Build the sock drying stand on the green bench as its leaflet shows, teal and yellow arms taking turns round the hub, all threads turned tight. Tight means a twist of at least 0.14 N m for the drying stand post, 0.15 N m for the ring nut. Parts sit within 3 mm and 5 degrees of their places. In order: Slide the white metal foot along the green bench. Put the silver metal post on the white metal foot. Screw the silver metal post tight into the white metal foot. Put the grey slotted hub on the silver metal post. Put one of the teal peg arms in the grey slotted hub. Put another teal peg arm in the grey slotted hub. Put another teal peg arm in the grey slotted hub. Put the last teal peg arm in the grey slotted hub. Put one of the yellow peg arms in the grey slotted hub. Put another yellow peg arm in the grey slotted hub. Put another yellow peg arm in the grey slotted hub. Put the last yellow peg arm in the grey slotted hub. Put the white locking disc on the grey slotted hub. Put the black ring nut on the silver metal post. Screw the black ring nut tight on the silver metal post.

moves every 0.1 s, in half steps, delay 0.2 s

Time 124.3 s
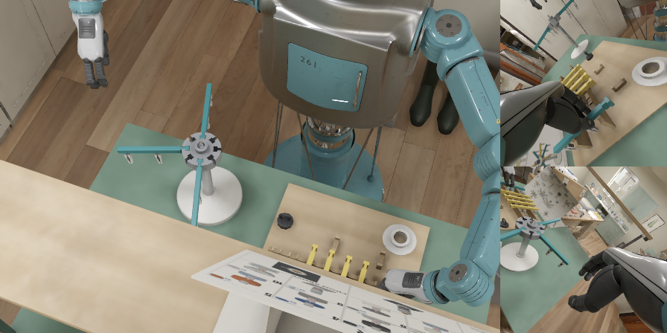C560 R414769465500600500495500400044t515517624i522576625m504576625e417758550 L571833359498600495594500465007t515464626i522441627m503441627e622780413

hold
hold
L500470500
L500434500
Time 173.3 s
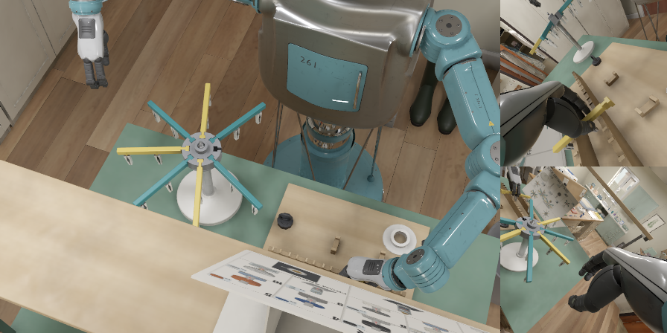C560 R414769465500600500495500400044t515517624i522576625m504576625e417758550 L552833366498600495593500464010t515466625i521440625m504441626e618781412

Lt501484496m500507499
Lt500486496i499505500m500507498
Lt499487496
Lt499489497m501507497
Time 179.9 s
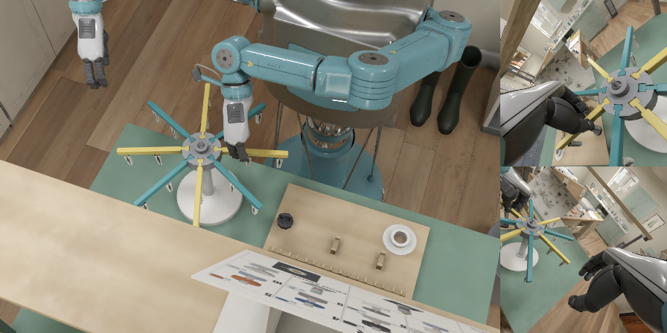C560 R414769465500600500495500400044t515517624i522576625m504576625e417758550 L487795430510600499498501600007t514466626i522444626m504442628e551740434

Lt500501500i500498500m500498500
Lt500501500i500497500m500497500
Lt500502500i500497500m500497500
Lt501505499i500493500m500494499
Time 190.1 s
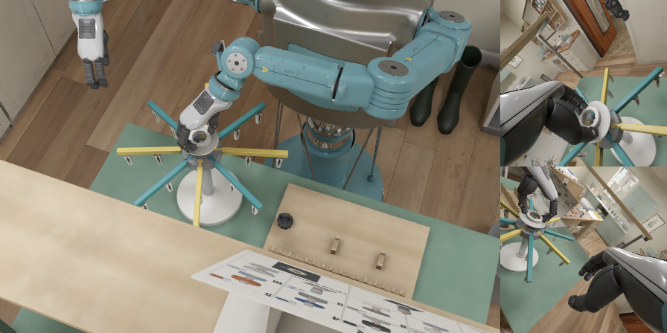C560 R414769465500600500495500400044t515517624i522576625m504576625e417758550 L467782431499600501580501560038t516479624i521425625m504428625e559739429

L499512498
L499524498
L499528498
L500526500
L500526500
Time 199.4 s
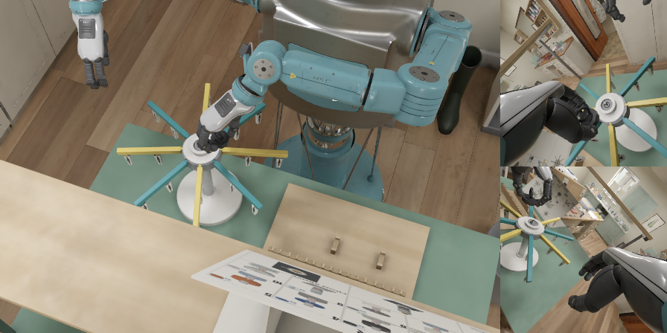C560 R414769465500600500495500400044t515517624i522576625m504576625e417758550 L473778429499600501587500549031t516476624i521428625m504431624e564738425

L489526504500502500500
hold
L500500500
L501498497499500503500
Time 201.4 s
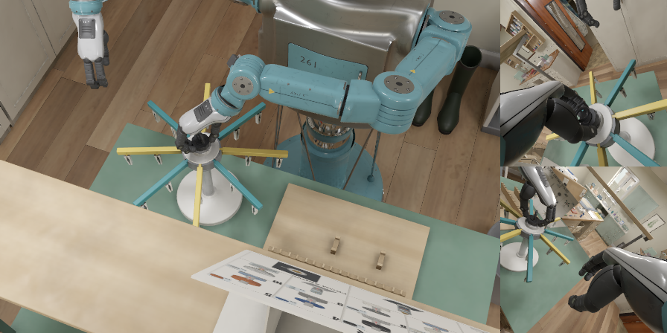C560 R414769465500600500495500400044t515517624i522576625m504576625e417758550 L467787431499600502596500528031t515476624i521428625m504431624e562745424

L500504500500568500500e484516504
L500504500500554500500e482510509
L500504500500532500500
hold
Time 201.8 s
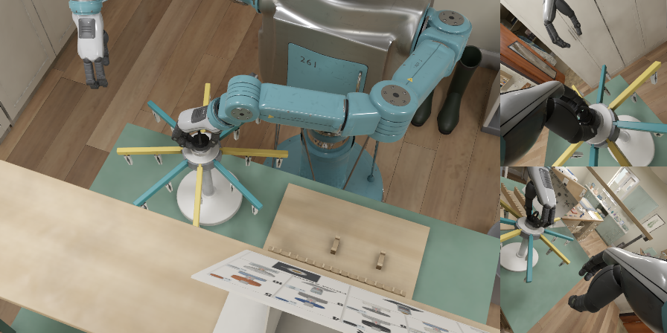C560 R414769465500600500495500400044t515517624i522576625m504576625e417758550 L467787431501600502598500481031t515476624i521428625m504431624e560750423

hold
hold
Rt500497500i499503500m500503500 Lt502486497i499511498m501503500
Rt500496500i499505500m500504500 Lt501495499i500504499m500501500
Rm500504500 Lt500501500i500499500m500499500
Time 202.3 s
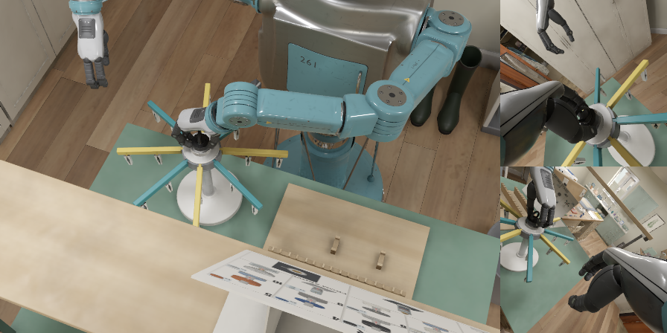C560 R414769465500600500495500400044t515517624i522576625m504576625e417758550 L466787431500600502596500472031t515476624i521428625m504431624e559751424

Lt500501500i500499500
Lt500502500i500498500m500498500
L500502500t500502500i500498500m500498500
Lt500506500i500494500m500493500
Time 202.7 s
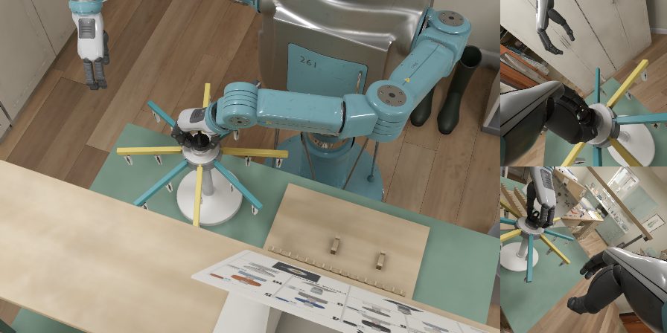C560 R414769465500600500495500400052t515514624i521580625m504580625e417758550 L467787431501600502596500472035t515478624i521426625m504430625e559751424

Lt500507500i500493500m500492500
Li500496500
Li500499500
Lt501501500
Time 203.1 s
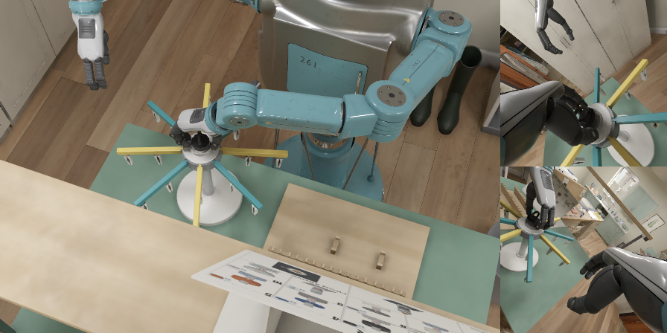C560 R414769465500600500495500400052t515514624i521580625m504580625e417758550 L467787431501600502596500472047t514484624i521420625m504423625e559752424

hold
R505500496500498500500 L500494500
R528500483500490500500 L500468500
R554500467500480500500e497490492 L504440499e499456515
R574498453500472500500 L523428494500492500500e522436507
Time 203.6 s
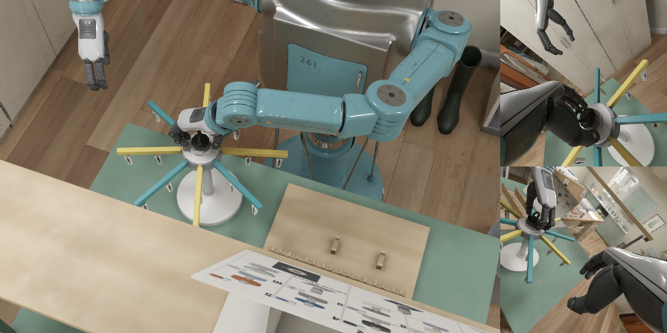C560 R415769465500600500497500400052t515514624i521580625m504580625e417758550 L467786431501600502596500472050t515486624i521420625m504421625e559751424

R585498447502468499500 L545426490500482500500e546442492
R588496444500466500500 L569434485500474500500e570458476
R588498444499466498500 L583442482500470500500e587460474
R586498445499466498500 L591452481500466500500e599456480
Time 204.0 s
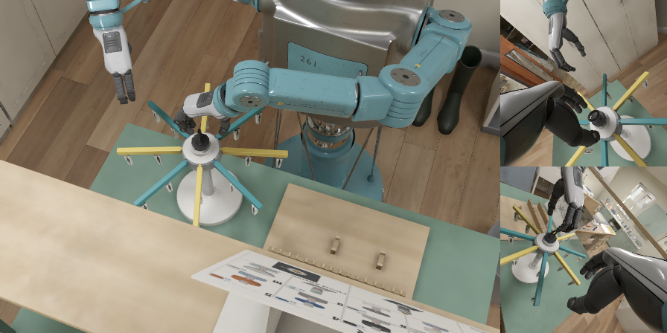C560 R431768455500600501518501402052t515514624i521580625m504580625e417751543 L473771430501600501598500480050t515486624i521420625m504421625e563741425

R584498445499468498500 L596464482500464500500e602458488
R586496445500468500500 L600480482499466498500
R587500447500468500500 L601496480501466497500
R579508449497470499500 L601510480501466497500
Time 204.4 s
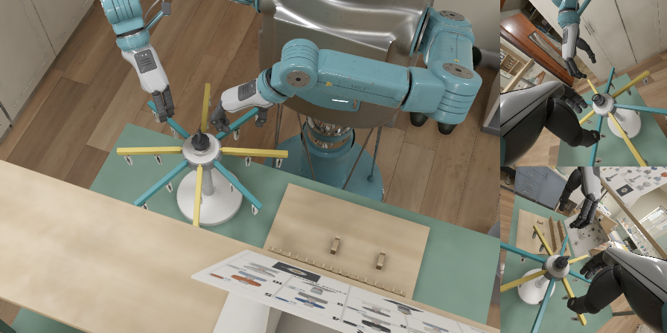C560 R449768443500600501541501409052t515514624i521580625m504580625e418743530 L493762426500600501600500505050t515486624i521420625m504421625e584732420

R568518458497474499500 L599518480500466500500e599496504
R542530474499484498500 L594524482500466500500e595498510
R517538489500492500500 L586528483499466498500e581502513
R504528499 L564522487499466498500e554498514
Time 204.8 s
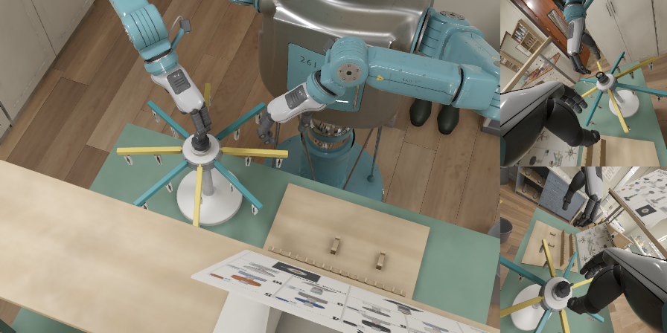C560 R465770432500600500559500419052t515514624i521580625m504580625e422739515 L514764421499600501595500530050t515486624i521420625m504421625e606730419

L540514492499466498500e531490514
L520506497499464498500
L510504498500464500500
L504502499500464500500
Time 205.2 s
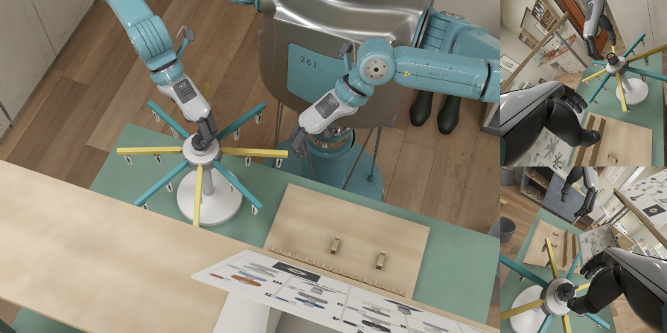C560 R466775432500600500561500421052t515514624i521580625m504580625e422740514 L526769419500600500584500554050t515486624i521420625m504421625e619729422

L500500500499468498500
L498498501499480498500
R500500500
hold
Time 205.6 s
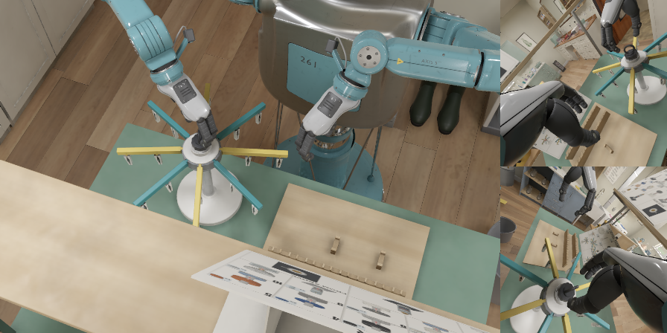C560 R466775432500600500561500421052t515514624i521580625m504580625e422740514 L527769419500600500569500573050t515486624i521420625m504421625e617725424

hold
R499526498
R499550498 L500500500
R500558500e493516505
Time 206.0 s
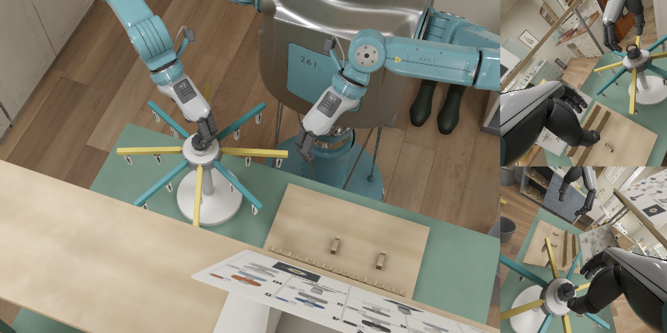C560 R466775432500600500561500421052t515514624i521580625m504580625e422740514 L527769418500600500568500573050t515486624i521420625m504421625e616724424

R502550499
R502530499499500498500
hold
hold
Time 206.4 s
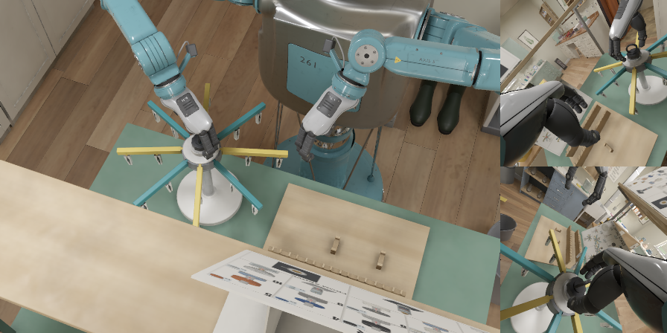C560 R467787431500600500561500421052t515514624i521580625m504580625e420744514 L527769418500600500568500573050t515486624i521420625m504421625e617724424

R500500500
Rt501504500i500497500m500497500
R500500500500502500500t501509500i500492500m500491500
R500500500500506500500t500513500i500488500m500488500
R500500500500508500500i500489500m500489500
R500500500500508500500t500502500i501500500m500501500
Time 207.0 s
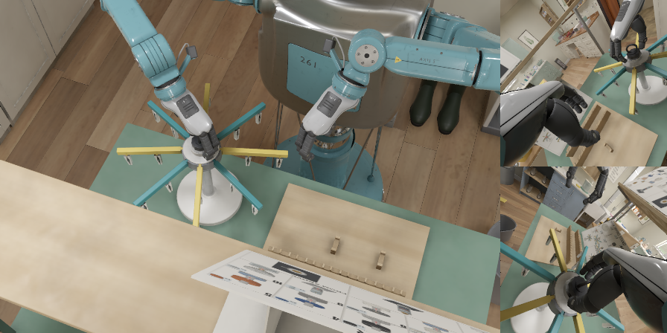C560 R467787431501600500560499420046t515517624i521578625m504577625e420744514 L527769418500600500568500573050t515486624i521420625m504421625e617724424

R500500500500510500500t501508498i500499499m500503499
R500500500500516500500t502516496i500494498m500500498
R501500497500534500500t502517496i499492498
R501500497500554500500t502519496i500488498m500493499
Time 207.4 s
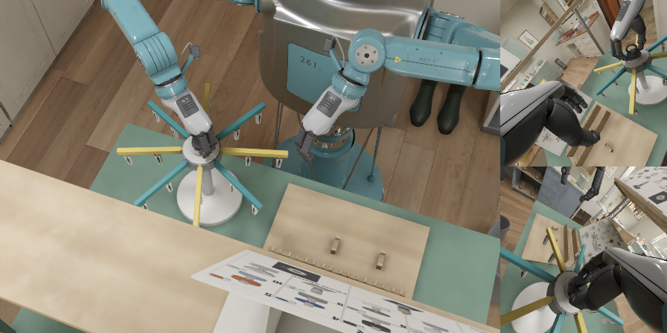C560 R466787432501600500555499417036t515521625i521572625m504572625e420744515 L527769418500600500568500573050t515486624i521420625m504421625e617724424

R501500497500574500500e516460503
R501500497500586500500
R502500499500594500500t503520495m500496499e534442477
R502500499500598500500
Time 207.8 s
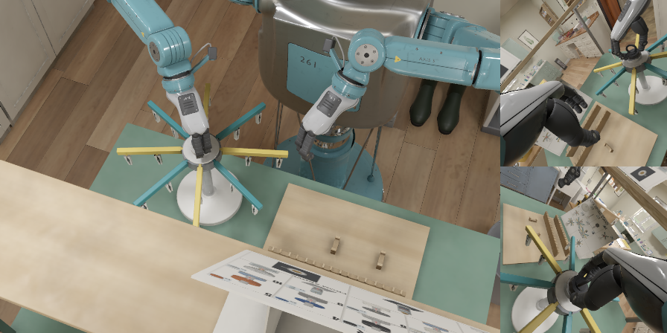C560 R466787432500600500521500402032t514523624i522570625m504569625e421739516 L527769419500600500568500573050t515486624i521420625m504421625e617724425

R499500498500598500500i499489497
R499500498500598500500e564444438
R499500498501600502500
R499500498501600502500
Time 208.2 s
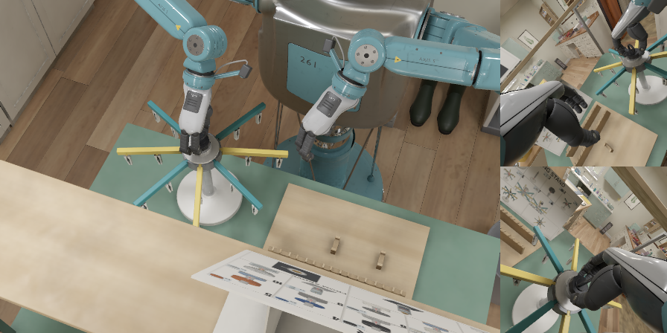C560 R466787432501600500446500416032t514523624i522570625m504569625e433725506 L527769419500600500568500573050t515486624i521420625m504421625e617724424

R500500500501598502500e573474433
R500500500501598502500
R500500500501598502500
R499500498500598500500e556504443
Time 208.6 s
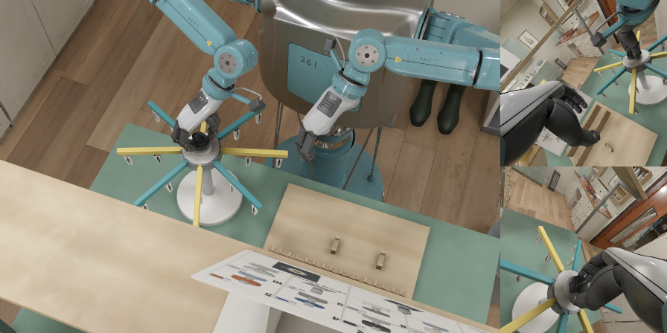C560 R466787432501600499407501464032t514523624i521570625m504569625e444719495 L527769418500600500568500573050t515486624i521420625m504421625e617724424

R500500500500600500500
R500500500501596502500
R500500500503562501500
R500500500500524500500
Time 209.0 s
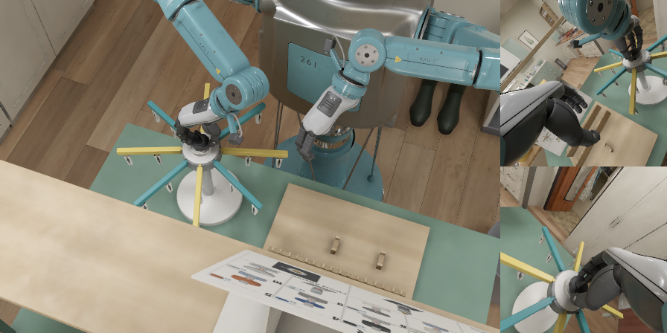C560 R466787432500600499406501535032t514523624i521570625m504569625e455720483 L527769419500600500568500573050t515486624i521420625m504421625e617724425

hold
hold
hold
hold
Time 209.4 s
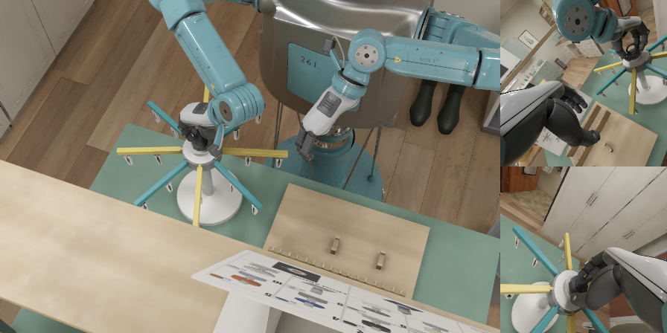C560 R466787432500600499420500559032t514523624i521570625m504569625e458722480 L527769419500600500568500573050t515486624i521420625m504421625e617724424

hold
R498498501
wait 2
R498500501500524500500
R498500501500544500500
R498500501500534500500
hold
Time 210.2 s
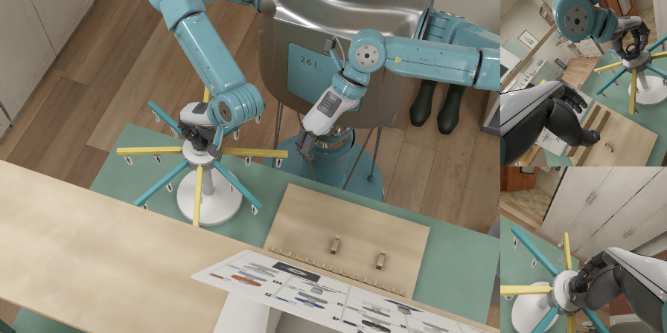C560 R466787432500600499423500564032t514523624i521570625m504569625e458722479 L527769418500600500568500573050t515486624i521420625m504421625e617724424

hold
R498498501500498500500t503515497i499492498
R498500501500496500500t501505499i500497499m500499499
R498500501500492500500t500499500i500501500m500501500
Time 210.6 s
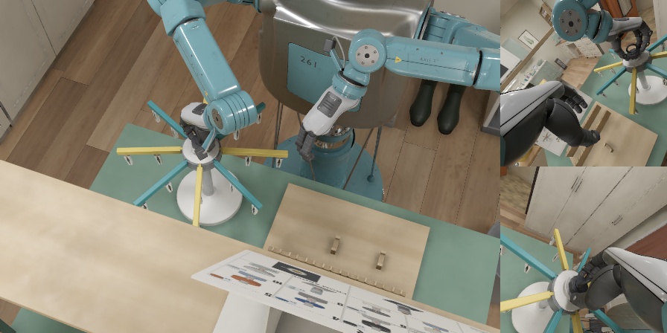C560 R466787432500600499434500575032t514523624i521570625m504569625e459724478 L527769418500600500568500573050t515486624i521420625m504421625e617724424

R498498501500484500500t500499500i500501500m500502500
R498500501500466500500t500499500i500502500m500503500e499486513
R500500500500444500500t500499500i500503500m500503500
R500500500500420500500t500496499i500505500m500505500
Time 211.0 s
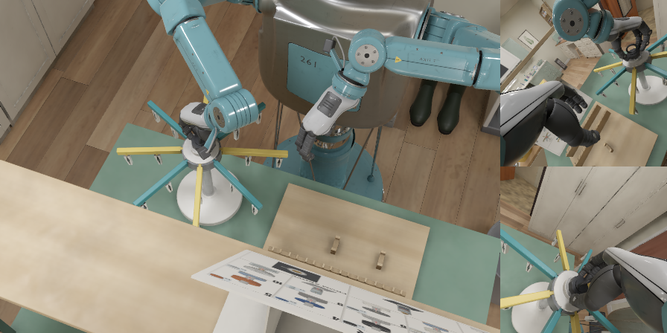C560 R466787432500600499429500570036t514520624i521571625m504570625e458723478 L527769418500600500568500573050t515486624i521420625m504421625e617724424

R500500500500404500500t500496500m500505501
R500500500500396500500e454484553
R500500500500394500500t501499500
R500498500500394500500t501500500
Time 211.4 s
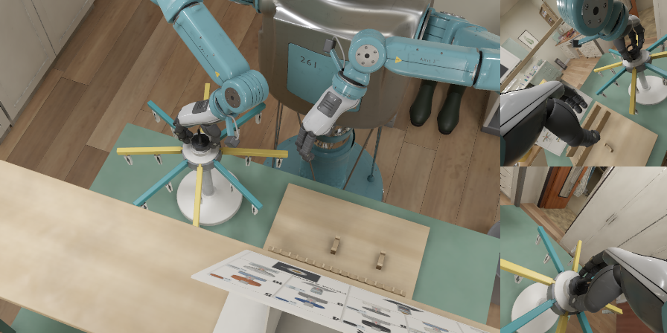C560 R466787432500600499403500523043t514517624i521576625m504575625e454720485 L527769418500600500568500573050t515486624i521420625m504421625e617724424

R500500500500394500500e426520570
R500500500500394500500
R500500500502394499500e425544575
R500500500501394497500
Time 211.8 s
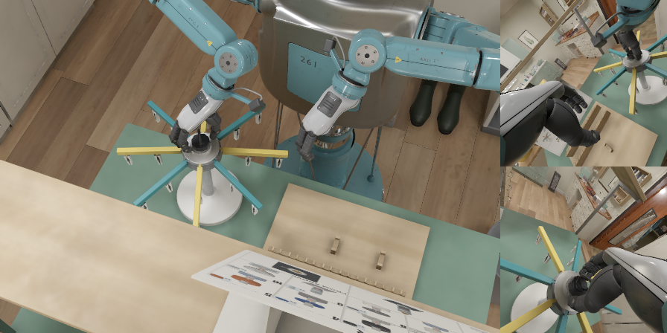C560 R466787432500600499415500447046t515516624i521577625m504577626e440721499 L527769418500600500568500573050t515486624i521420625m504421625e617724424

R500500500499394498500
R500500500499400498500e453558547
R497500499499406498500
R499500496499436498500
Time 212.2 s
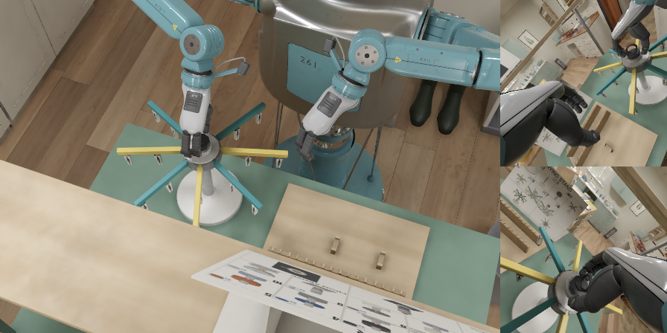C560 R466787432500600500479500402046t515516624i521577625m504577626e426732513 L527769418500600500568500573050t515486624i521420625m504421625e617724424

R499502496499472498500
R500500500
hold
hold
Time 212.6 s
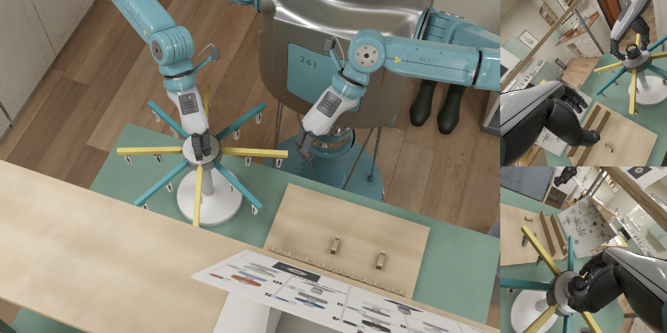C560 R466787431501600499525499403046t515516624i521577625m504577626e421739517 L527769418500600500568500573050t515486624i521420625m504421625e617724424

hold
R502502499501462502500e493524492
R502500499501424502500e485556478
R497502499500404500500
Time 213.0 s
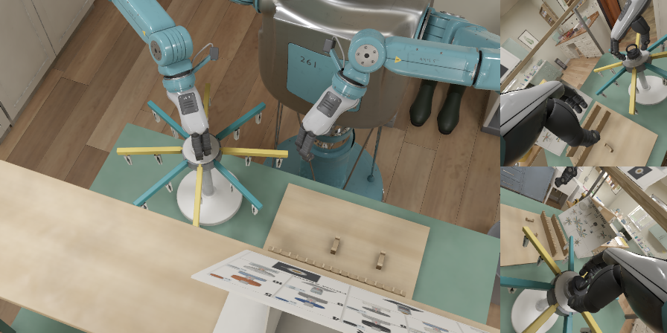C560 R466787432501600500526499403046t515516624i521577625m504577626e421740517 L527769418500600500568500573050t515486624i521420625m504421625e617724424

R497502499500398500500
R502500499500394500500
R502500499500392500500e528516419
R502500499500392500500
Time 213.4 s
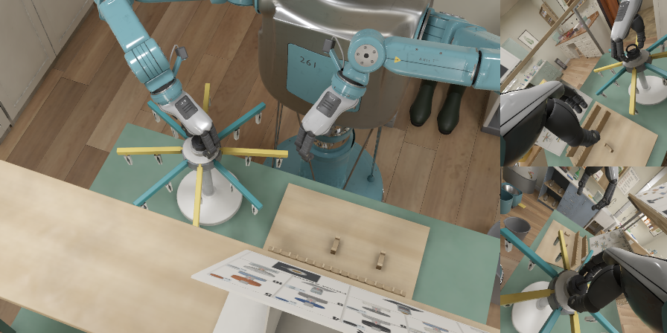C560 R466787432500600500578500438046t515516624i521577625m504577626e420750510 L527769418500600500568500573050t515486624i521420625m504421625e617724424

R502500499500394500500e548504412
R501502502501406502500e550496422
R500502500501422502500e547486442
R500500500501450502500
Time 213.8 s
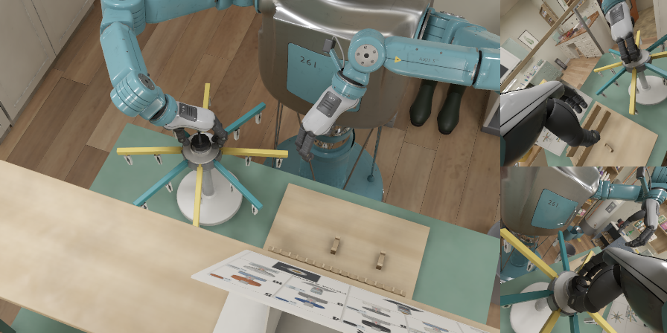C560 R466787432501600500599499512046t515516624i521577625m504577626e427753492 L527769418500600500568500573050t515486624i521420625m504421625e616724425

hold
hold
hold
R500500500499502503500t500501500m500498500
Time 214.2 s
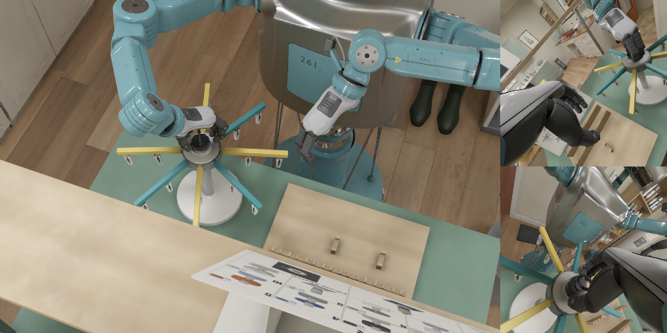C560 R467787432501600501588499548046t515516624i521577625m504577626e433751483 L527769418500600500568500573050t515486624i521420625m504421625e617724424

R500500500499506503500t500507500i500494500m500493500
R500500500500508500500t500508501i500492501m500496500
R500500500500508500500t500506500i500497500
R500500500500512500500t501511498i500494499m500497499
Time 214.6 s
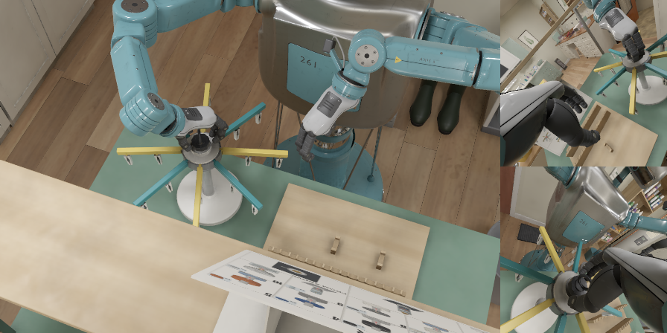C560 R467787432500600500589500546040t515519624i521574625m504573626e433751484 L527769418500600500568500573050t515486624i521420625m504421625e617724424

R500500500500518500500t502518495i499490497m500495498
R500500500500538500500t502518495i499489497m500494498
R500500500500562500500t502519495i499487497m500494498
R500500500500584500500t502516497i500489498m500496500e455498570
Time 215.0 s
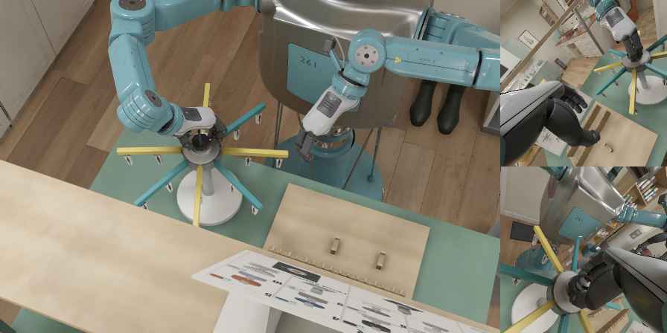C560 R466787432500600500592500538033t515523624i521572625m504570625e431751486 L527769418500600500568500573050t515486624i521420625m504421625e617724424

R500500500500600500500t502513498i500491499m500497500
R500500500499608498500t502514497i500490498e462484589
R500500500499608498500t503516496i499489497
R500500500499604498500t503519496i499488497m501496499
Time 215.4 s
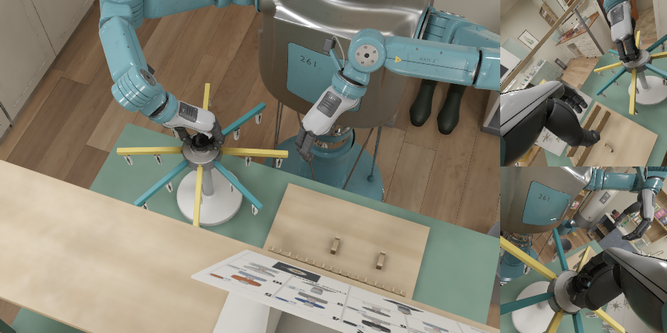C560 R466787432499600501598501481032t514523624i522571625m504569625e423751499 L527769418500600500568500573050t515486624i521420625m504421625e617724425

R500500500500600500500t503519495i499487497m501495498e495464555
R500500500500598500500
R500500500499596498500t503519495e514450520
R500500500499596498500
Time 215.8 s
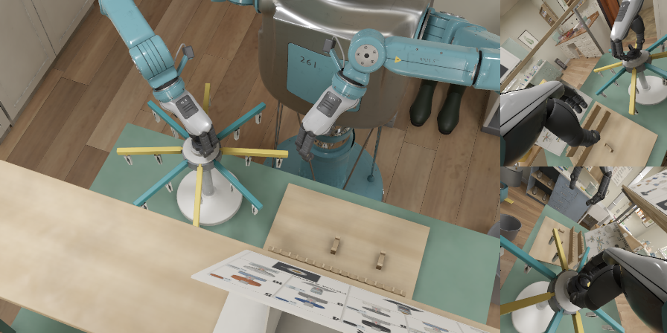C560 R466787432500600501557501418032t514523624i521571625m504569625e420745514 L527769419500600500568500573050t515486624i521420625m504421625e617724424

R500500500500598500500
R502500499500602500500
R500500500500606500500e559438440
R499500498501592502500
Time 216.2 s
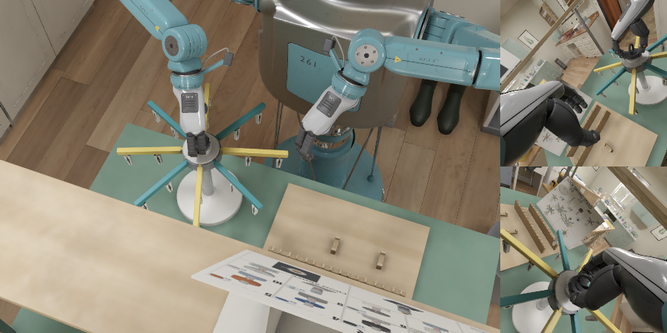C560 R466787432501600500490500400032t514523624i522571625m504569625e424734515 L527769419500600500568500573050t515486624i521420625m504421625e617724424

R499500498501554502500
hold
hold
Rt505519495
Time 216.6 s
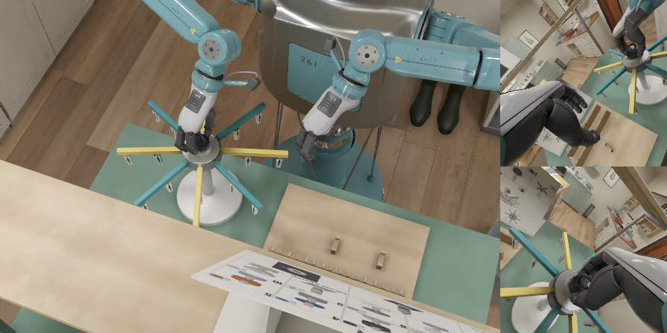C560 R466787432501600499435500424032t514523624i522571625m504569625e433725505 L527769418500600500568500573050t515486624i521420625m504421625e616724424

R499500498501516502500
R499500498502558499500e544474458
R499500498502594499500
R499500498501608502500
